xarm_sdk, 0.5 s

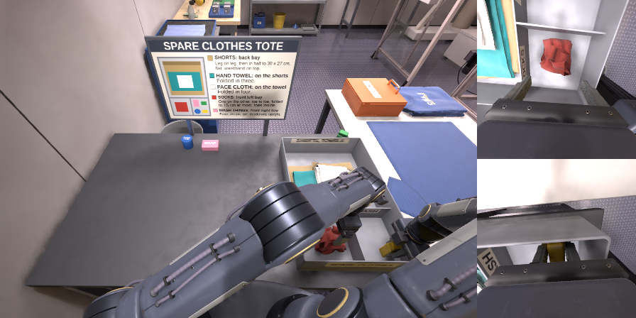R 291 -526 48, 0 0 -100, -100 0 0, 30. L 334 -300 142, 0 0 -100, -100 0 0, 101. Base. Head 0 49. Camera 50 -4 785, 66 0 -75, 0 -100 0
right.set_servo_cartesian([290.9, -525.9, 47.9, 179.9, 0.0, -90.3])
right.set_gripper_position(231)
left.set_servo_cartesian([334.1, -300.5, 142.4, 179.9, -0.1, -89.9])
left.set_gripper_position(778)
base.move(0.0, 0.0, 0.0)
head.move(0.0, 48.7)

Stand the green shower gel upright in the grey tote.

right.set_servo_cartesian([290.8, -525.8, 47.9, 179.8, 0.1, -90.3])
right.set_gripper_position(324)
left.set_servo_cartesian([334.0, -300.6, 142.6, 180.0, -0.2, -89.9])
base.move(0.0, -0.2, 0.0)
head.move(0.1, 48.6)
